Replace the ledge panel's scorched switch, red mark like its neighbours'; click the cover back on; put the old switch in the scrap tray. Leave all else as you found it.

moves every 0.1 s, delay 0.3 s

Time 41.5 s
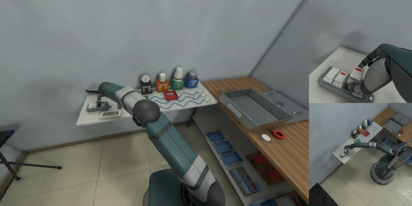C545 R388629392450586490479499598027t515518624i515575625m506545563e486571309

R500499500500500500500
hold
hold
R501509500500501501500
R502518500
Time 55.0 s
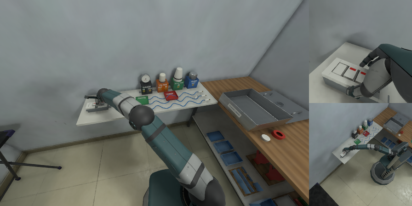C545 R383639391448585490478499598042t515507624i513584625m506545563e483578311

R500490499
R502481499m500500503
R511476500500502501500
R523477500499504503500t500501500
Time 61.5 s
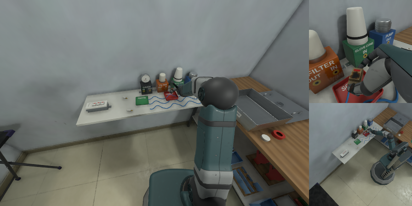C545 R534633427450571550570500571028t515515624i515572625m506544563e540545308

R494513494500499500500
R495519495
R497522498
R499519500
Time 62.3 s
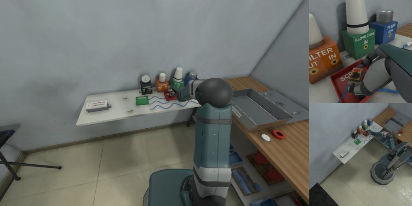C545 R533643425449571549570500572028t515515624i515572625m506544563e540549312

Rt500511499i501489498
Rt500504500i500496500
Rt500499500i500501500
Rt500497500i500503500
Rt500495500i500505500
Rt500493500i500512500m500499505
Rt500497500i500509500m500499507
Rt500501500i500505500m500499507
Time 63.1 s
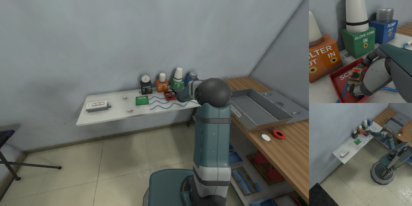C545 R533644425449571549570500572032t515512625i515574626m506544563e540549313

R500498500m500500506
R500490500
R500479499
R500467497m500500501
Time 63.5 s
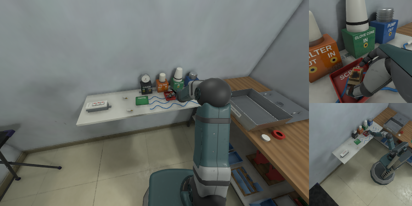C545 R532644425449571549570500572040t515508625i515584626m506543570e540549313

R500461493
R501464480
R501470466
R501475458
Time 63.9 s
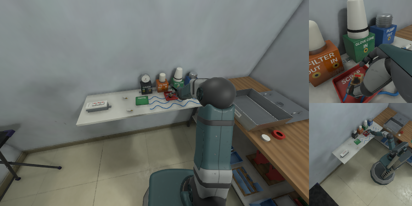C545 R533634424449571549570500572039t515510625i515584626m506543574e540544305

R501480455
R502483455499500500500
R501484458
R500488468499500500500
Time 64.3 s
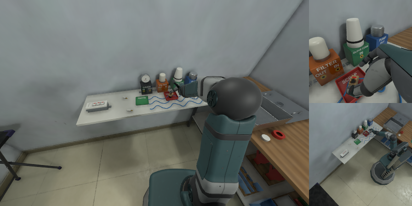C545 R533622410450571550570500571039t515510625i515584626m506543574e539535287

R500492479
R500496490500500500500
hold
hold
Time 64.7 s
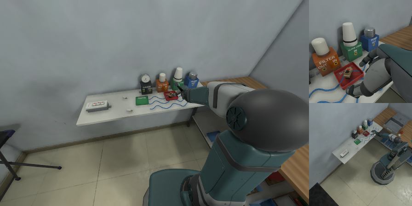C545 R534616396450571550570500571039t515510625i515584626m506543574e539531275

R500501500
hold
hold
hold
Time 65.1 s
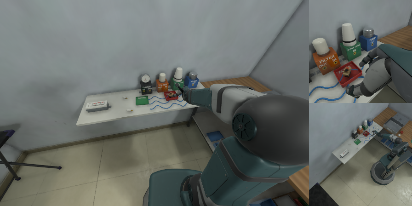C545 R534615393450571550570500571039t515510625i515584626m506543574e539531271

hold
hold
hold
hold
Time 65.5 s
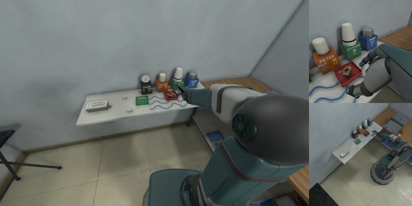C545 R534615393450571550570500571039t515510625i515584626m506543574e539531271

hold
hold
hold
hold
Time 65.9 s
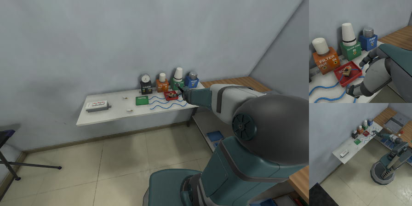C545 R534615393450571550570500571039t515510625i515584626m506543574e539531271

done
